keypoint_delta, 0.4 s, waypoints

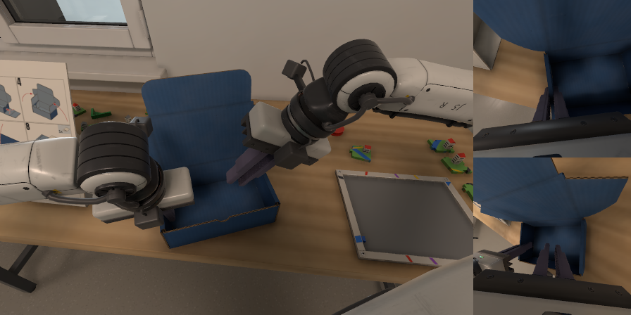R 2 336 277, -51 85 15, 86 49 15, 15. L -143 407 235, -9 95 31, 97 0 26, 9. Base. Camera 443, 0 71 70, 100 0 0

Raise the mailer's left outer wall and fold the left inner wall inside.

R486517514456454489438464482 L500503501497500497506500499 B500500500
